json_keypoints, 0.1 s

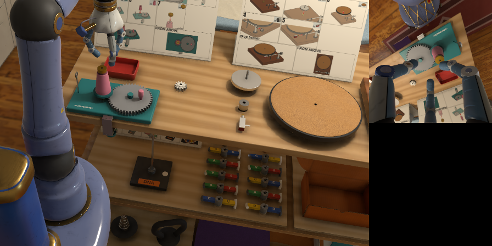R 404 -37 192, -1 0 -100, 86 52 -1, 48, tips 0 -37 146, 25 14 145, -26 14 145. Base. Camera -631 -345 966, 72 5 -69, 14 -99 8
{"arm": {"points": [405.7, -36.2, 311.5, 375.3, -54.2, 191.9, 433.2, -19.2, 191.1], "thumb": [0.0, -37.2, 145.6], "index": [25.1, 14.4, 144.7], "middle": [-25.6, 14.4, 144.7]}, "base": [0.0, 0.0, 0.000]}

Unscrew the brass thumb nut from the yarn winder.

{"arm": {"points": [415.1, -24.2, 310.0, 381.2, -43.8, 190.2, 447.7, -5.0, 189.7], "thumb": [0.0, -37.2, 146.9], "index": [32.8, 18.2, 146.8], "middle": [-31.6, 18.4, 146.7]}}
